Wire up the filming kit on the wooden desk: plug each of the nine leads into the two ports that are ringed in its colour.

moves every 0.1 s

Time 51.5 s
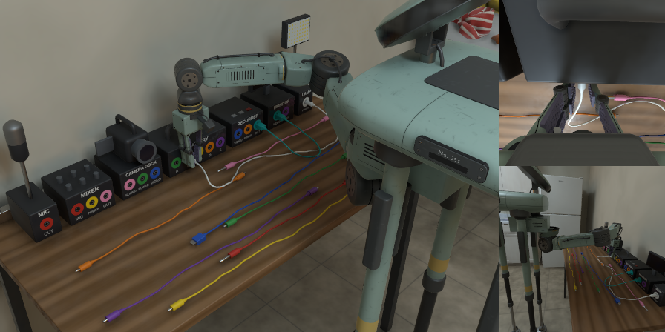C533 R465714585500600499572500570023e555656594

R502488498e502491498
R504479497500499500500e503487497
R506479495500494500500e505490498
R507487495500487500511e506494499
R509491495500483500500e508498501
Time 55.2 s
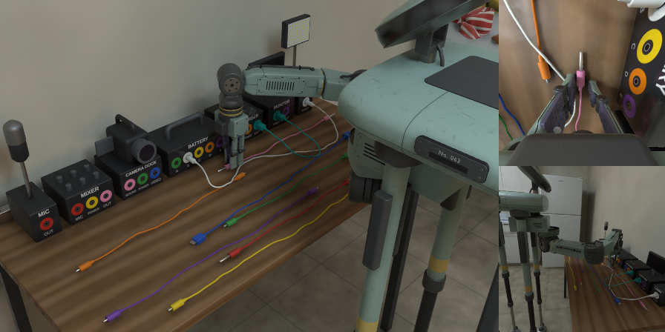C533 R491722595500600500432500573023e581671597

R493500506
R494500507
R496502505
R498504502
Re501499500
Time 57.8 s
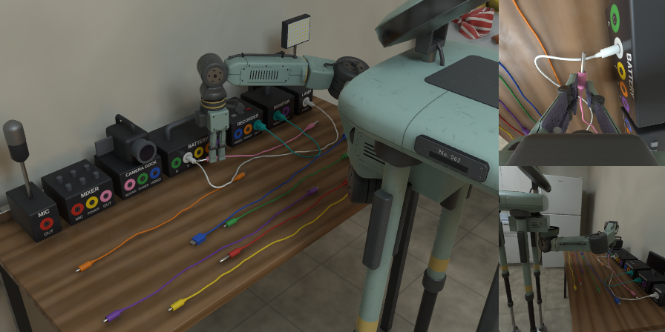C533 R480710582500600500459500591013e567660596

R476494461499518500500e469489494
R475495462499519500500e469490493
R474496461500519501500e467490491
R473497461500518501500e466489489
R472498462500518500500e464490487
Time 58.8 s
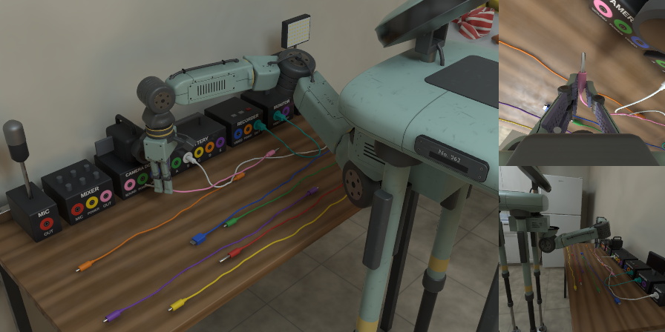C533 R449707541500600500528500596013e529651583

R466506470499518501500e465500476
R462508475500518500500e464503474
R461510483500518500500e465506474
R464511493500519501500
R471511503500518501500
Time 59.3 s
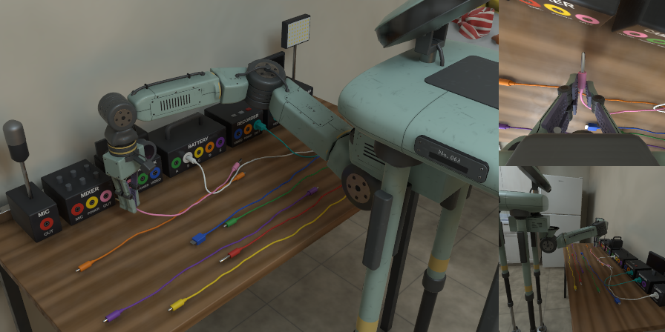C533 R430711530501600500558500581013e511653570

R480508508500516501500
R489506508501512501500
R495503505501507501500
R499501502
hold
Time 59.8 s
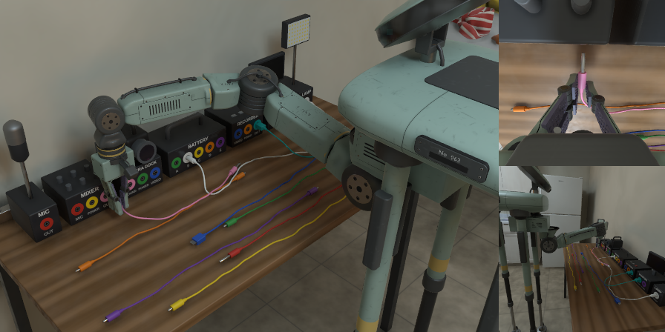C533 R424714533500600500572500569013e507655567

hold
hold
hold
R499500501
R497500502
R496500503
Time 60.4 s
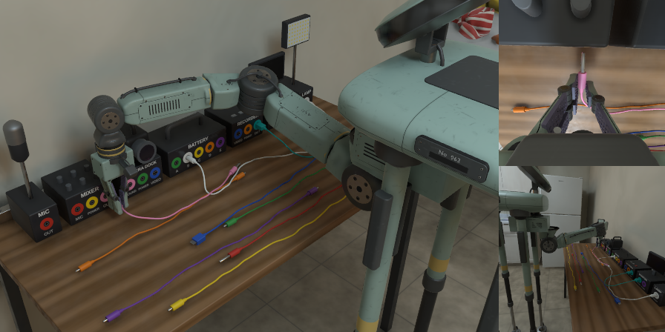C533 R423714534500600500572500569013e507655567

R495500504
R496501504
R496501504
R496500504
R496499505
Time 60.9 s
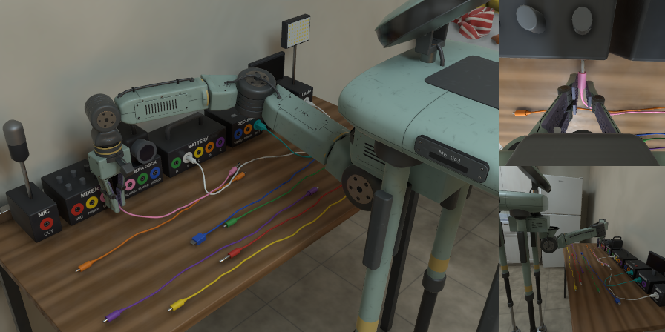C533 R421714536500600500572500570013e506656566

R496500505500500500500
R496500505
R496500505e498498497
R495500505
R495500506
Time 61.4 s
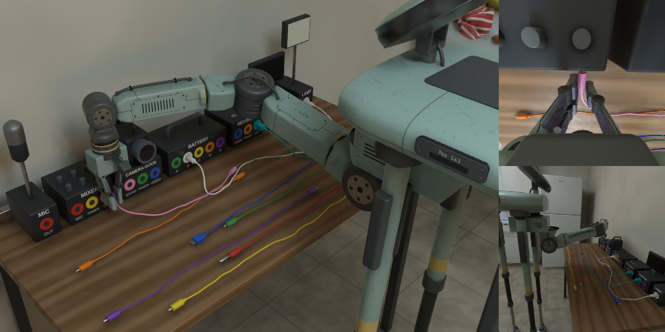C533 R419714538500600500572500570013e505656565

R495500506
R495500506
R494500507
R493500507
R493500508
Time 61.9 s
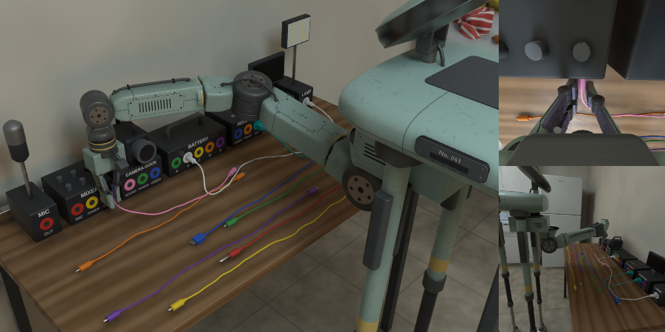C533 R417714539501600499572500570012e504657564

R493500508
R493500508
hold
hold
R498500503
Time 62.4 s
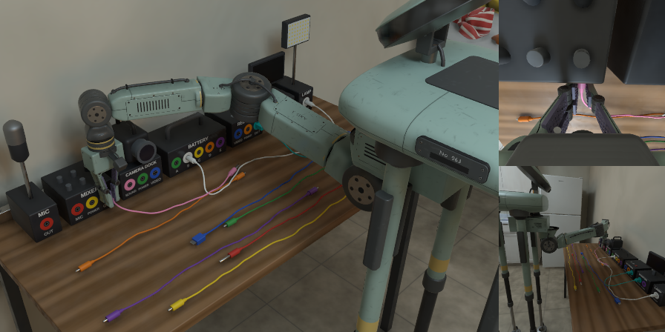C533 R417714540502600499572500570013e503658563

R500500500501500502510
hold
hold
R501499499
R501498499
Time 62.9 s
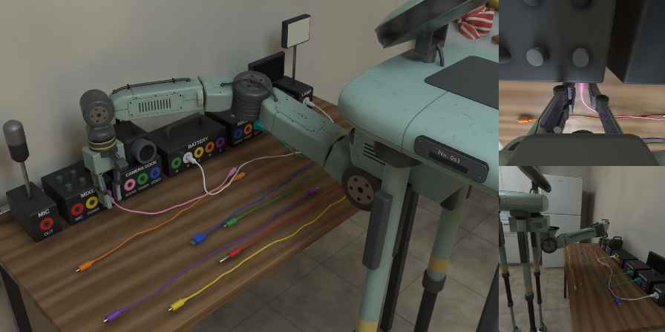C533 R417714540500600500572500570023e504657564

R502488498
R505478497500501500500e504486499
R516476498500507500500e513481507
R527481502500513500511
R536487510500516500500
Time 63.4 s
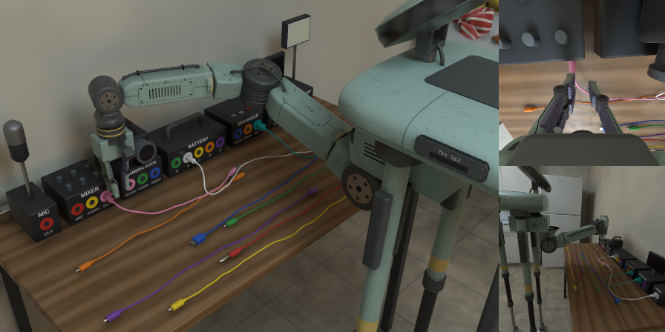C533 R425704540500600500580500560024e509651567

R542491518500518499500
R543495523499518499500e538501532
R541498525499517500500e539504530
R541501526500517499500e541498525
R542502527500517499500e542494521
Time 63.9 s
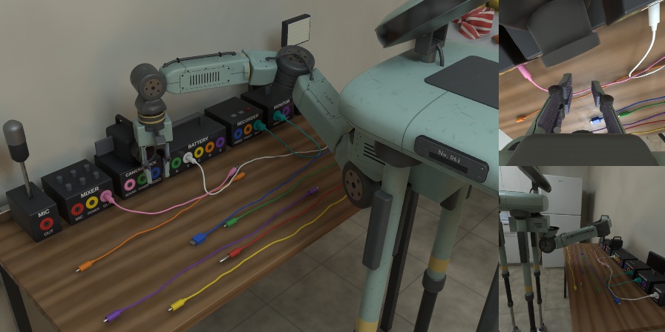C533 R447703552499600500595500532034e530648582

R542503527499518499500e543498520
R541504528499517499500e541511521
R540506529500517499500e541514519
R539507529500517499500e542508515
R539508529500518499500e544503511
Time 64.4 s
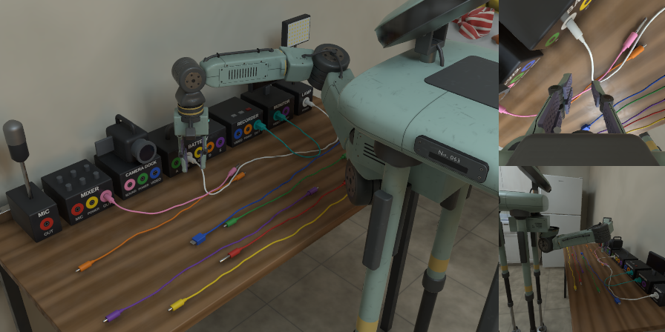C533 R469705567500600500600500501034e553651592

R537510528500517500500e544503508
R538513529500517500500e544502505
R536514527500517499500
R531516523500517499500
R523518518500517499500
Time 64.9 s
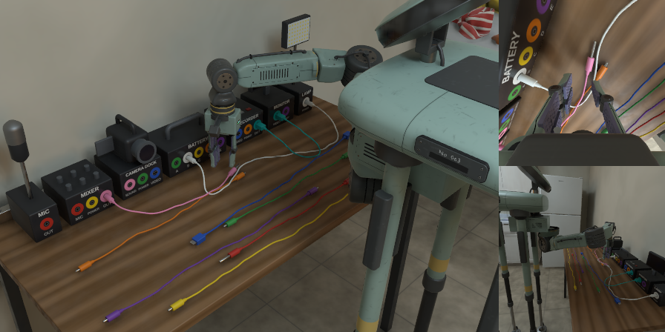C533 R487713580500600500595500470034e575653594

R514517511500515499500
R507513506500512500500
R503507502500507500500
hold
R500500500
hold
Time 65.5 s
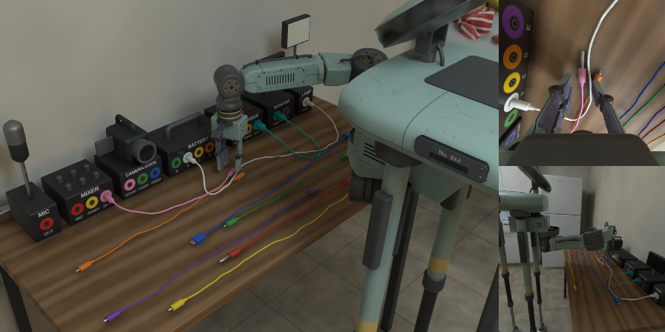C533 R490717582500600500590500456034e580655594

R500500501500500500489
R502498505
R505496509
R506499512
R505504511e507502500
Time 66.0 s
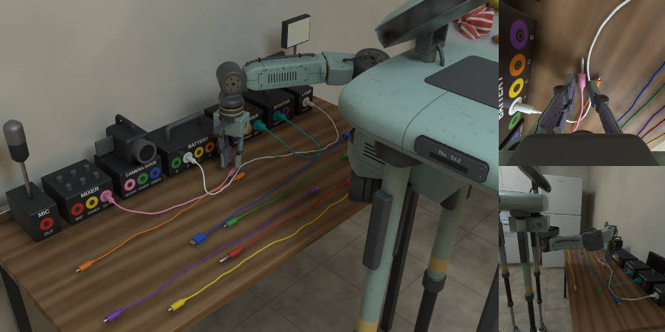C533 R492717585500600500590500456023e582655594

R503509507e504501500
R501511503
R500511500
R500510500
R500506499
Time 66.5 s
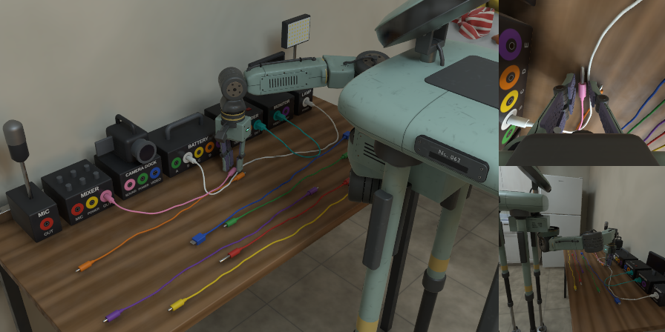C533 R492722587500600500590500456023e583657595

hold
R500500500
R500500501500500500477
hold
R500500500
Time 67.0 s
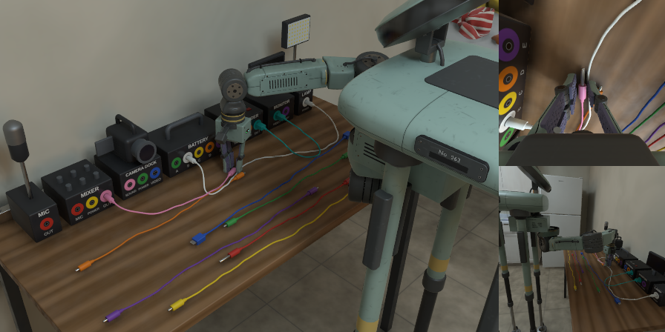C533 R492722587500600500590500456016e583657595

hold
hold
hold
hold
hold
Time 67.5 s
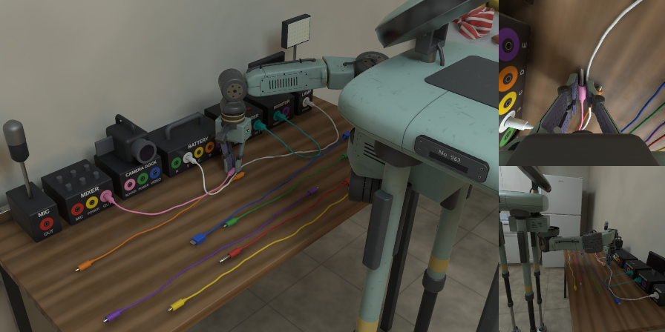C533 R492722587500600500590500456013e583657595

R503494498
R506489495
R511488490
R515491485
R518494483
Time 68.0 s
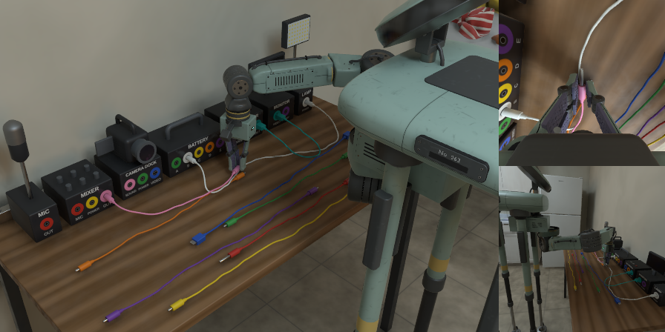C533 R497718583500600500590500456013e587655593

R518498483e516494495
R518503483
R517507484
R513510488
R508511493500500500513
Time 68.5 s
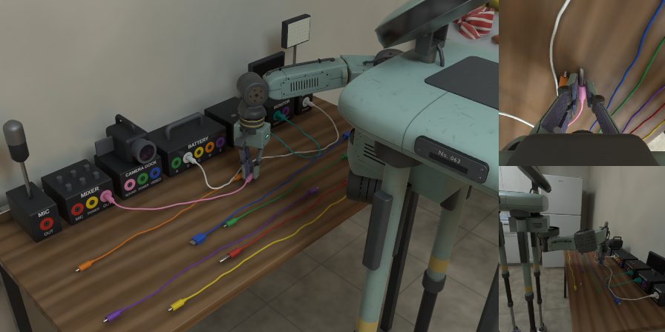C533 R505720575500600500590500456013e594655591

R504508496
R501503499
hold
R499499500
R500494500
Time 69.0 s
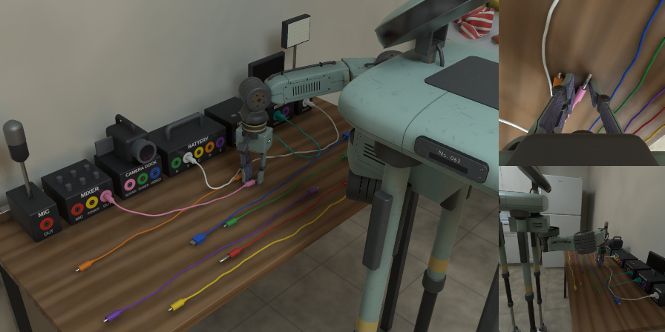C533 R506722574500600500590500456026e595655592

R500489499500500500508
R498486495
R495487490
R494495488
R495502489
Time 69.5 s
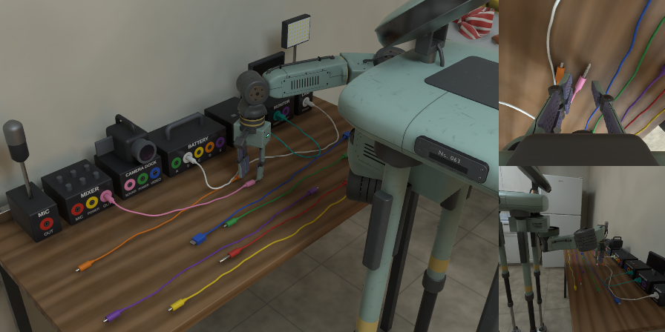C533 R504716571500600500590500456034e593653591

R497504494
hold
hold
hold
R499498500500506500500e499493498
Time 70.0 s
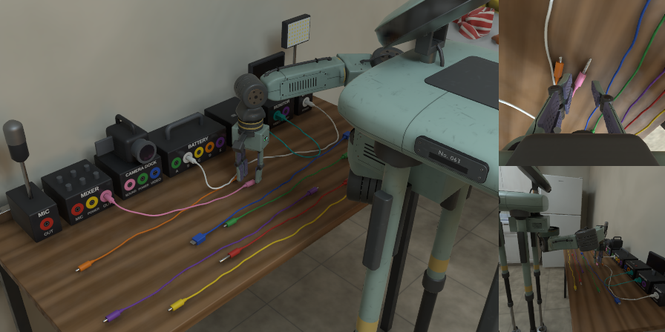C533 R504717569500600500590500456034e591653592

R498497499500512500500
R496496499500515500500
R495496499499515500500
R495499499500516500500
R496503499500516500500
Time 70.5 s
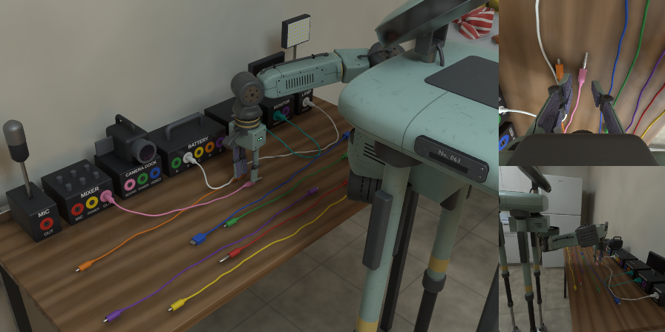C533 R502716569500600500574500432034e589649591

R498504499500514500500
R500503500500511500500
R500502500500507500500
hold
hold
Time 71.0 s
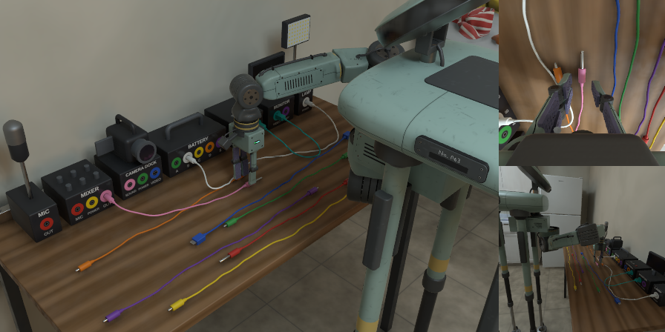C533 R501717568500600500563500423034e588648591

hold
R500504500500500500489
R500509500
R500513500e499502501
R500513500
R500508500
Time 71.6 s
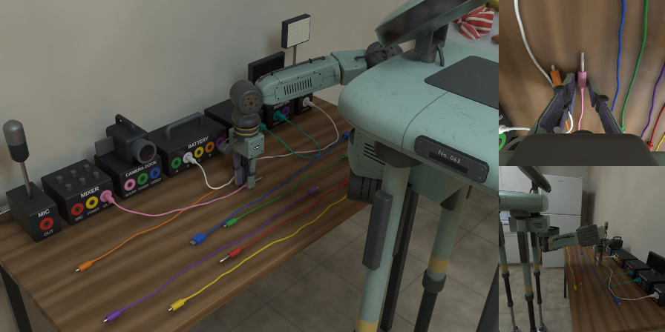C533 R501722569500600500563500423023e588649591

R500503500
hold
R500500500500500500477
R500500500
hold
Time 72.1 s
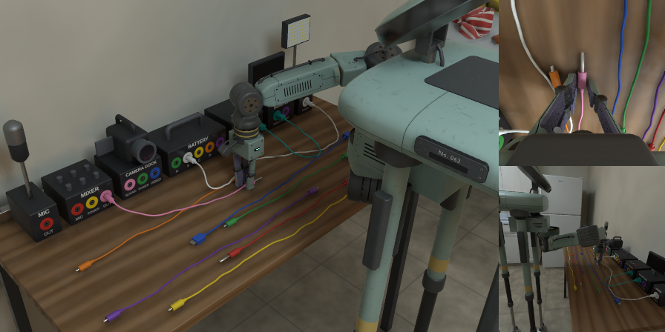C533 R501723568500600500563500423019e588649591

hold
hold
hold
hold
hold
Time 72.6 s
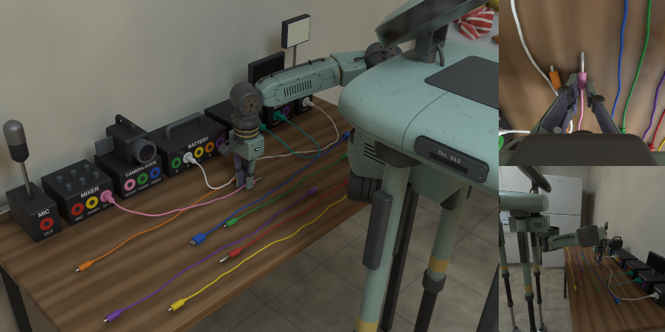C533 R501723569500600500563500423012e588649591

hold
hold
R500494500
R500488499500499500500
R497481497499493500500
R492477494498487499500
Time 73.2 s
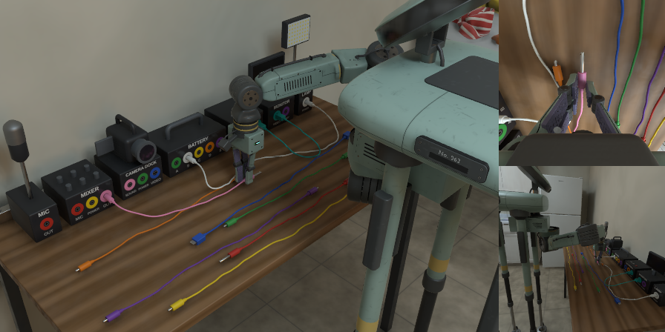C533 R500717568500600499569499427012e588648591

R485478489498483498500
R479482485498481497500
R475486482499480497500e463495502
R474489481499481497500e461496500
R473491481499481498500e460499499
